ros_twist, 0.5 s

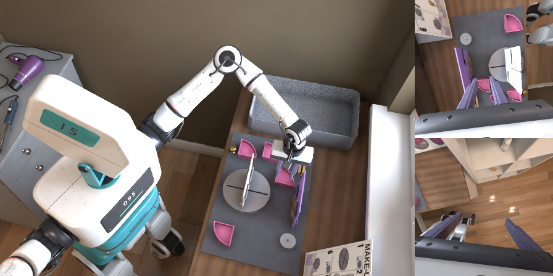R 419 -336 356, 0 0 -100, 0 -100 0, 128. L 434 439 221, -1 -1 -100, -94 -35 1, 36. Base. Camera 612 -233 1418, -34 44 -83, 81 58 -2

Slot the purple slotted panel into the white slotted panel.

right_twist: {linear: {x: 0.000, y: 0.000, z: 0.000}, angular: {x: 0.00, y: 0.00, z: 0.00}}
right_gripper: {position: 0.128}
left_twist: {linear: {x: 0.128, y: 0.053, z: -0.037}, angular: {x: 0.00, y: 0.00, z: 0.00}}
left_gripper: {position: 0.036}
cmd_vel: {linear: {x: 0.000, y: 0.000}, angular: {z: 0.000}}
